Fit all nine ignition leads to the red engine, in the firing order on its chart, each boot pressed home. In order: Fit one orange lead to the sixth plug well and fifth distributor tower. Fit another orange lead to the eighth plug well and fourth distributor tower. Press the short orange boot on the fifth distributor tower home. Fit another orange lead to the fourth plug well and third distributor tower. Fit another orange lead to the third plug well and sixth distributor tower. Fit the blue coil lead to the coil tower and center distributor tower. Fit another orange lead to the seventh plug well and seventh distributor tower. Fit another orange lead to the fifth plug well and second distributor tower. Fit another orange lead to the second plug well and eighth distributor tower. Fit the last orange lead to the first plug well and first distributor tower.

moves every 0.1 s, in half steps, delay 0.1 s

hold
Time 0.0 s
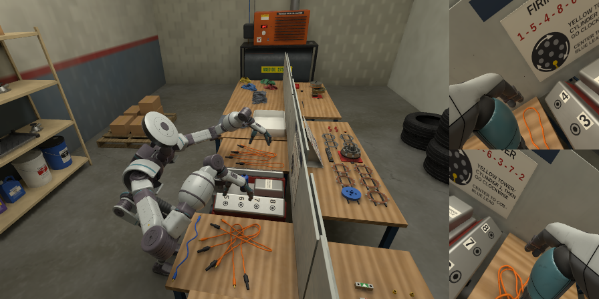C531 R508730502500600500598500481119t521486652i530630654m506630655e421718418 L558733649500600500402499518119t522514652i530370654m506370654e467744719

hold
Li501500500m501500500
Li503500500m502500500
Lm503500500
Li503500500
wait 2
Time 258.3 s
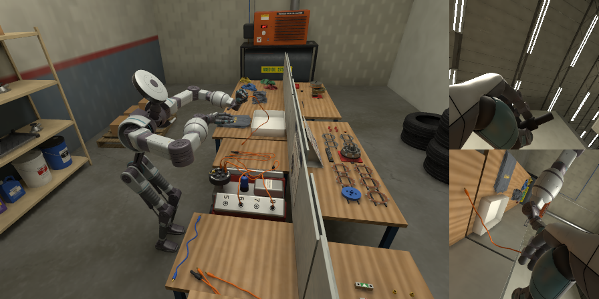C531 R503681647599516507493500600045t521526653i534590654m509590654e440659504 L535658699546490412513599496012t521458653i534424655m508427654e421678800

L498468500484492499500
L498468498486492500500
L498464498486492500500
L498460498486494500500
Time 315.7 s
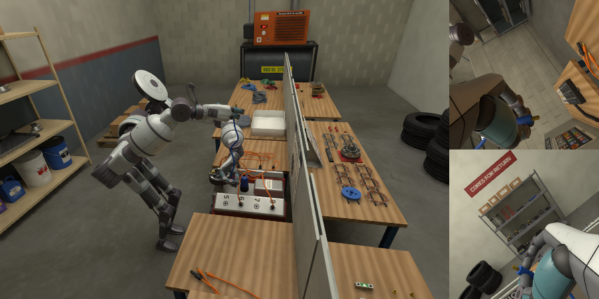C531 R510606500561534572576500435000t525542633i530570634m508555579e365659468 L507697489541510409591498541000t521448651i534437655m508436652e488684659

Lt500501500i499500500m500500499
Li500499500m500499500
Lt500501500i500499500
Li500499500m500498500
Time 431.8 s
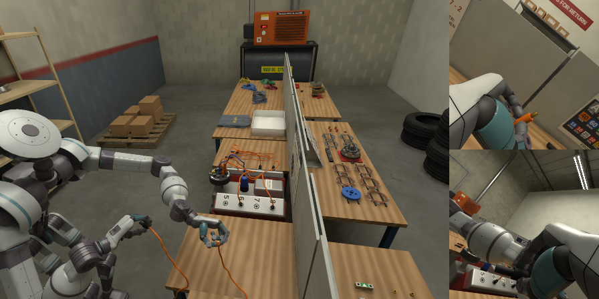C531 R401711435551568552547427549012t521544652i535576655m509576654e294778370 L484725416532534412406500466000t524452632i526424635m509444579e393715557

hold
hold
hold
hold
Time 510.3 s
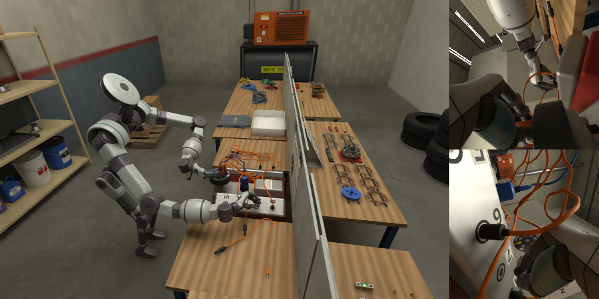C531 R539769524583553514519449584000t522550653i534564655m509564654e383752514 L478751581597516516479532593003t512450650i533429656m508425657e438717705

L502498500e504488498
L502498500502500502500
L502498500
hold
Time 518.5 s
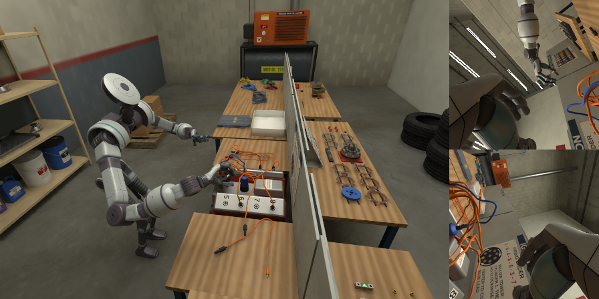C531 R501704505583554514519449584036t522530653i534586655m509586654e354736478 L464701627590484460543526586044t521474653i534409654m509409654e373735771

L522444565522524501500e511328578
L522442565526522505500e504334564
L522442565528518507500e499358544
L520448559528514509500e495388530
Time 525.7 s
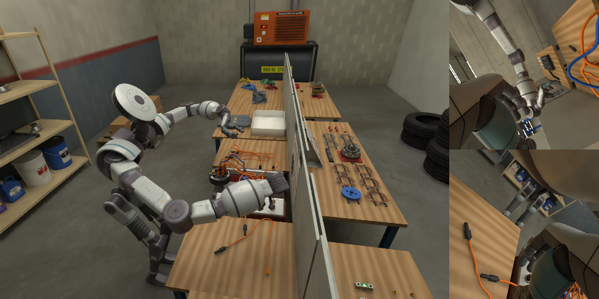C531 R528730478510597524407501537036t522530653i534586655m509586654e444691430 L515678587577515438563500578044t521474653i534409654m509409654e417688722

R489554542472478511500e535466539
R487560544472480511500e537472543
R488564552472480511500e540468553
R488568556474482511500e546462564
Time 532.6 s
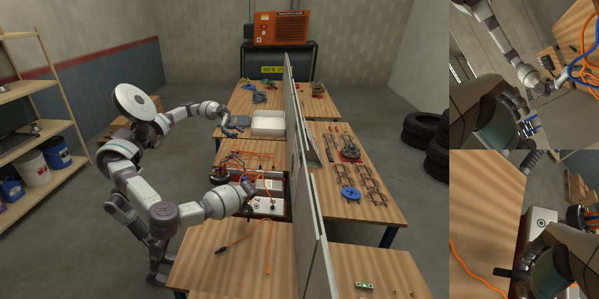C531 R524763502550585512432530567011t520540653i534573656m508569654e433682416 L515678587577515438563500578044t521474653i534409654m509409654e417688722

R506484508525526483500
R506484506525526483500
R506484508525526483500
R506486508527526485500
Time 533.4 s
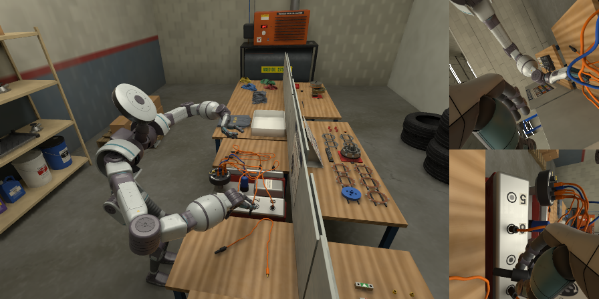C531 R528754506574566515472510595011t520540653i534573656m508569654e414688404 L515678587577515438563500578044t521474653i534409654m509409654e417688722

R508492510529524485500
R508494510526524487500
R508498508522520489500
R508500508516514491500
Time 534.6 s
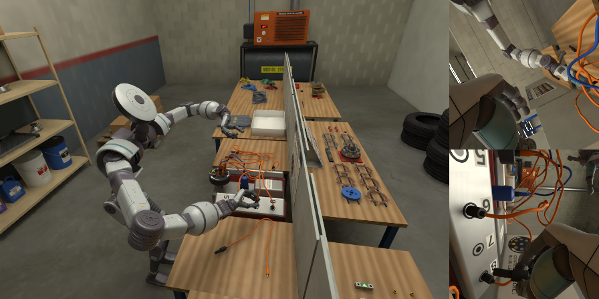C531 R536753512590542508509463592011t520540653i534573656m508569654e418686406 L515678587577515438563500578044t521474653i534409654m509409654e417688722

R516504515530520487500i496481493
R515506517530520487500
R515510517528520487500m498486493
R513512516524516489500
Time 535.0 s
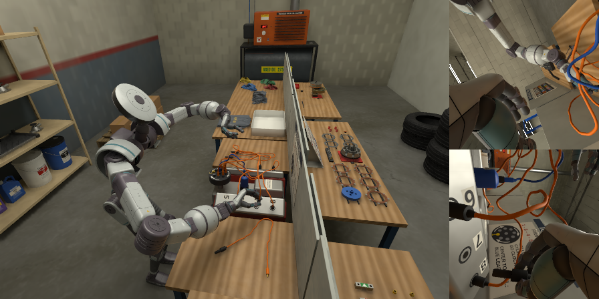C531 R539754515594533502519443580011t520540653i534572656m509569654e422697410 L515678587577515438563500578044t521474653i534409654m509409654e417688722

R511522520516512491500e523544529
R507534522508508494500e525536529
R505534522
R502522512502500500500
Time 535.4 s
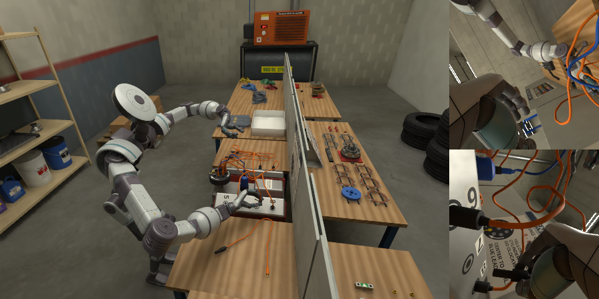C531 R541760519595530499521436574011t520540653i534572656m509569654e426705416 L515678587577515438563500578044t521474653i534409654m509409654e417688722

hold
R498498498500500500500t504526491i497484494m499489495
Rt504523493i497485495m499490496
R500500500
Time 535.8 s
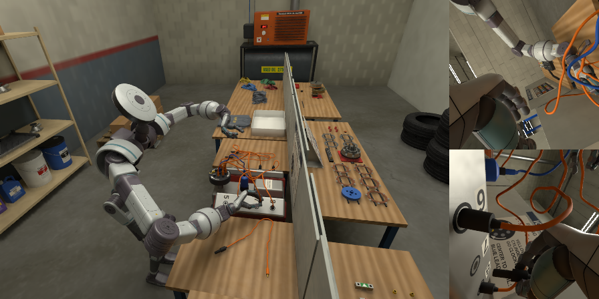C531 R541760519596529499521436574011t520540653i535572656m508569654e426705416 L515678587577515438563500578044t521474653i534409654m509409654e417688722

hold
hold
R498508500506494506500
R498514502510488512500
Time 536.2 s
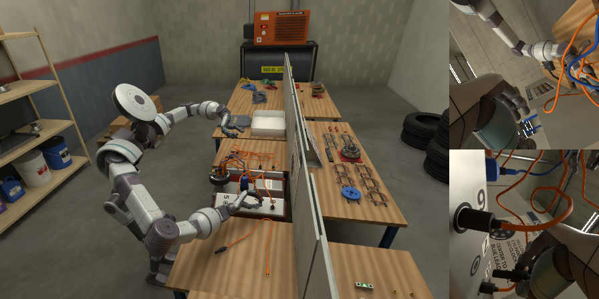C531 R541760519595531501521435573011t519539653i535572656m508569654e426705416 L515678587577515438563500578044t521474653i534409654m509409654e417688722

R498520502513486516500
R498520504513486516500
R500520506510488512500
R500516508
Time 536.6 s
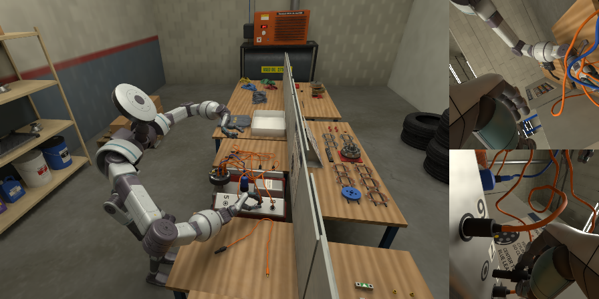C531 R541765521591540513521431569011t519539653i535572656m508569654e425705415 L515678587577515438563500578044t521474653i534409654m509409654e417688722

R500510506502498502500e506498504
hold
hold
hold
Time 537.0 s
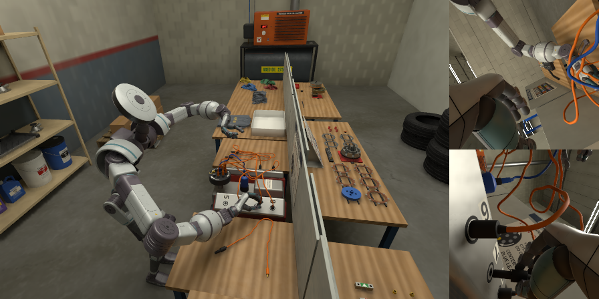C531 R540766522590541514521431569011t519539653i535572656m508569654e426705416 L515678587577515438563500578044t521474653i534409654m509409654e417688722

hold
hold
hold
R496500500500498502500
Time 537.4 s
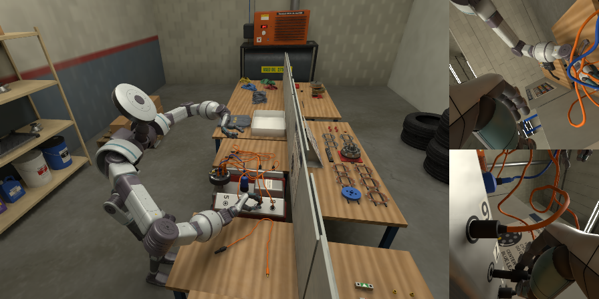C531 R540766521590541514521431569011t519539653i535572656m508569654e426705416 L515678587577515438563500578044t521474653i534409654m509409654e417688722

R492500498500496504500
R490498496500494506500
R492498496500494506500
R496500500
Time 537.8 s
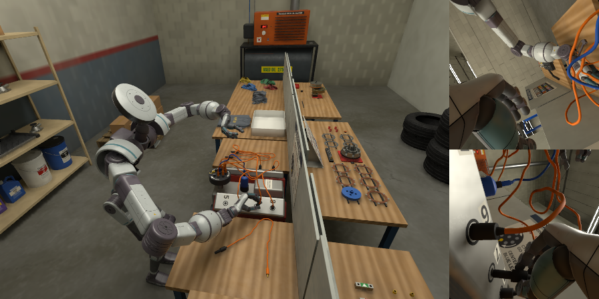C531 R539766521588544516521432570011t519539653i535572656m508569654e425704414 L515678587577515438563500578044t521474653i534409654m509409654e417688722

R500506504
R504504504
R506500502
R508500502
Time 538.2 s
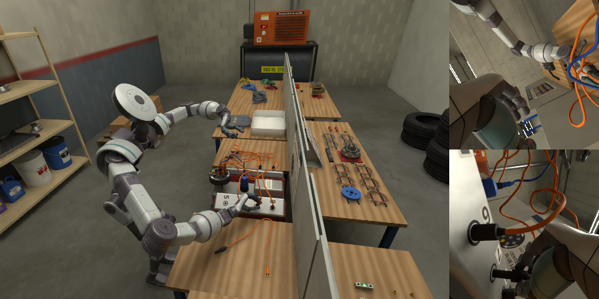C531 R539767522588544517521432570011t519539653i535572656m508569654e425704415 L515678587577515438563500578044t521474653i534409654m509409654e417688722

R508502504
R504504504
R500506504
R500508504
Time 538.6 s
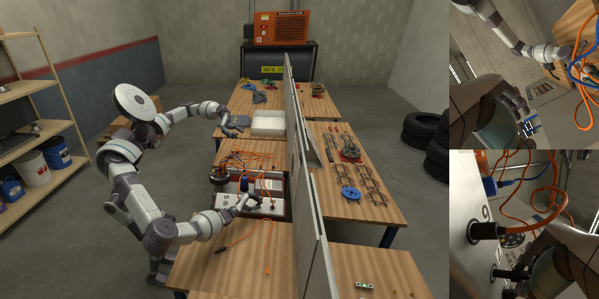C531 R540768522588545517521432570011t519539653i535572656m508569655e426704415 L515678587577515438563500578044t521474653i534409654m509409654e417688722

R500508504
hold
Rt505527491i497484494m500489494
Rt505530489i496483493m500487493
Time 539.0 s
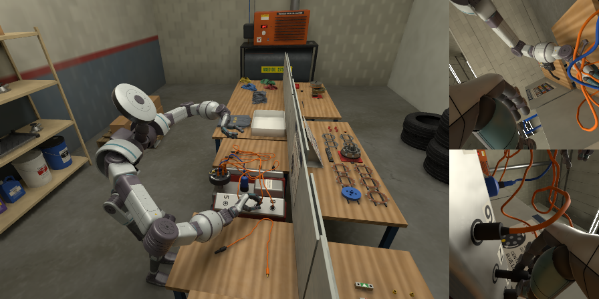C531 R540768523588544517521432570011t519539653i535572656m508569655e426705416 L515678587577515438563500578044t521474653i534409654m509409654e417688722

Rt506533488i496481493m499486493
hold
hold
hold
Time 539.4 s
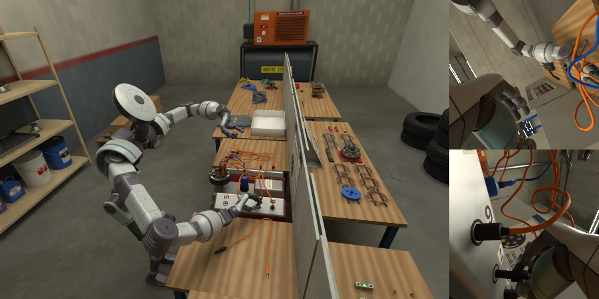C531 R540768523588544517521432570010t519540653i535572656m508569655e426705416 L515678587577515438563500578044t521474653i534409654m509409654e417688722

hold
R498506502498500498500t506531489i495482493
R494506502498502498500t505528491i495483494m500488494
R492506502500502498500t505526491i496484494
R492506504500502496500t505525492i497484494m500489495
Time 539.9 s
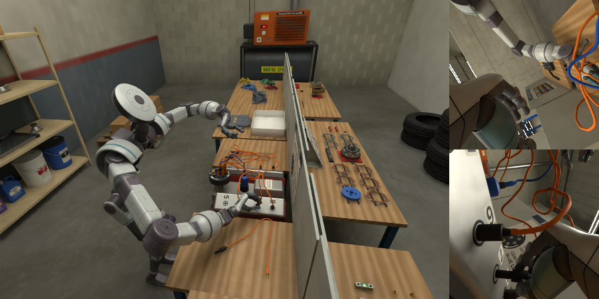C531 R539768523589543516521432570011t519540653i534572656m508569655e425706415 L515678587577515438563500578044t521474653i534409654m509409654e417688722

R492506504498502496500t505524492
R492506504498502496500t505523493i497485495m500490495
R492506502t504523493e502500502
R494506502498502496500t504521494
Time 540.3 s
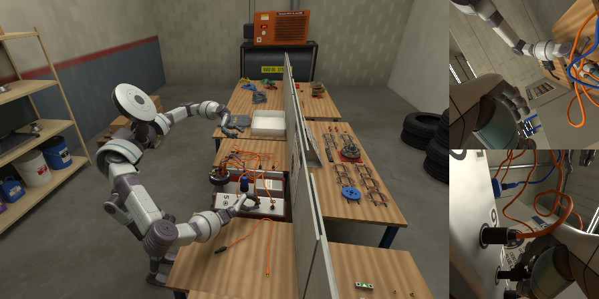C531 R537769523590541515520432570007t519542653i536573656m508564653e425707416 L515678587577515438563500578044t521474653i534409654m509409654e417688722

R496508502498502496500t504520494m500495498
R498512504498504496500
R500514506498504496500
R500516508498502496500
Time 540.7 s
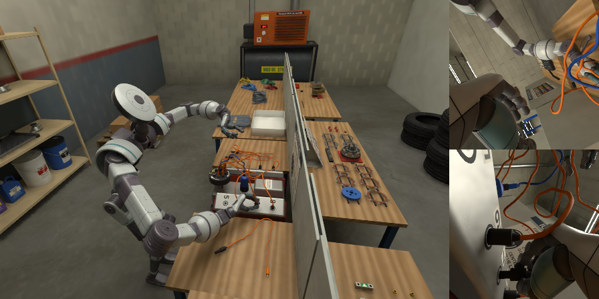C531 R537769524592538512519431570006t519543653i536573656m509564653e426708417 L515678587577515438563500578044t521474653i534409654m509409654e417688722

R500516508
R500516506
R500516506498500500500
hold
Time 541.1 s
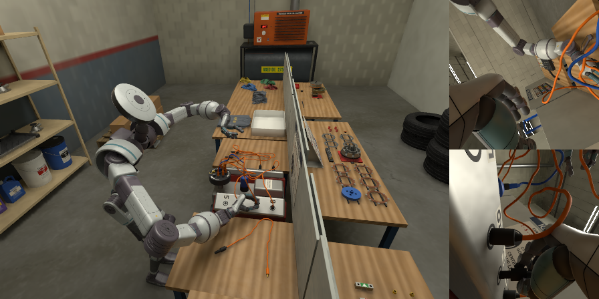C531 R537769524592537512518431570006t518543653i536573656m509564653e426709417 L515678587577515438563500578044t521474653i534409654m509409654e417688722

hold
hold
hold
hold
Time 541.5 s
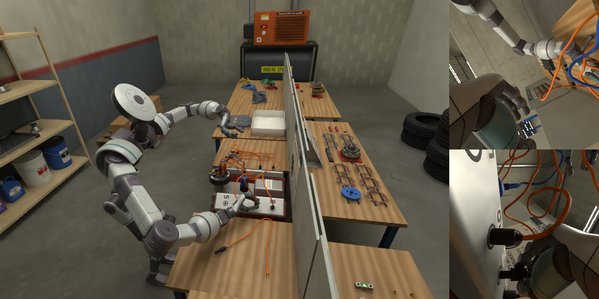C531 R537769524592537512518431570006t518543653i536573656m509564653e426709417 L515678587577515438563500578044t521474653i534409654m509409654e417688722

hold
hold
hold
hold
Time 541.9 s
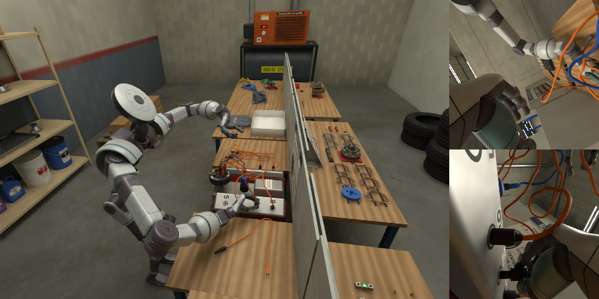C531 R537769524592537512518431570006t518543653i536573656m509564653e426709417 L515678587577515438563500578044t521474653i534409654m509409654e417688722

hold
hold
hold
hold
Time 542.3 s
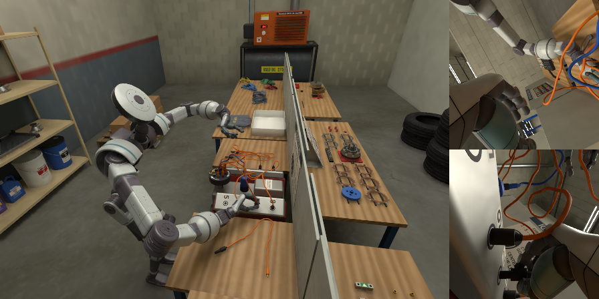C531 R537769524592537512518431570006t518543653i536573656m509564653e426709417 L515678587577515438563500578044t521474653i534409654m509409654e417688722

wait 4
R500514504
R498516502
hold
R498518502
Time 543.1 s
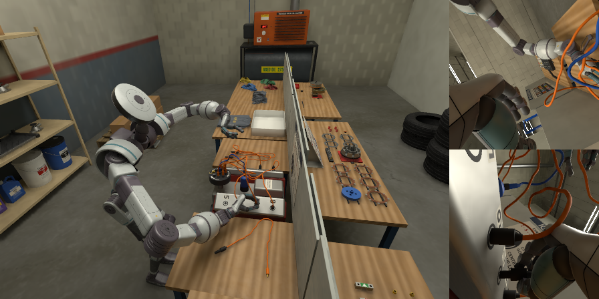C531 R537769524592537512518431570006t518543653i536573656m509564653e426709417 L515678587577515438563500578044t521474653i534409654m509409654e417688722

hold
R500518502
hold
hold
R498514502
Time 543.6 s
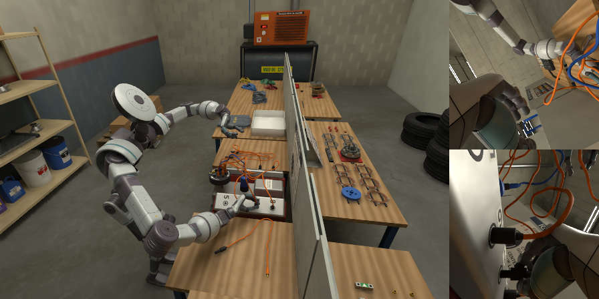C531 R537770524592537513518431570006t519543653i536574657m509564653e426709417 L515678587577515438563500578044t521474653i534409654m509409654e417688722

hold
hold
hold
hold
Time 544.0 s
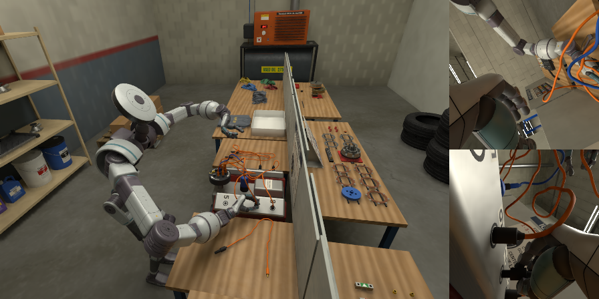C531 R537770524592537513519431570006t519543653i536574657m509564653e426709417 L515678587577515438563500578044t521474653i534409654m509409654e417688722

hold
hold
hold
hold
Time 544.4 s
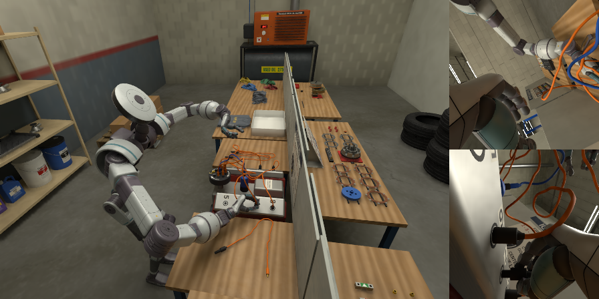C531 R537770524592538513519431570006t519543653i536574657m509564653e426709417 L515678587577515438563500578044t521474653i534409654m509409654e417688722

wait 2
R498502498
R498496496t504518495
R498494498t503512496i497489496m500501499
Rt502500499i499501498m500511501
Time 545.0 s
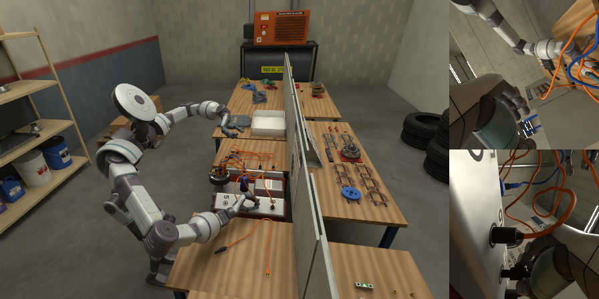C531 R537770524592538513519431570006t520543653i536574657m509564653e425709416 L515678587577515438563500578044t521474653i534409654m509409654e417688722

R498496498t501492500i498508498m501517502
Rt501491500i498509498m500517502
Rt500491501i498508499m500509501
Rt500496500i499503500
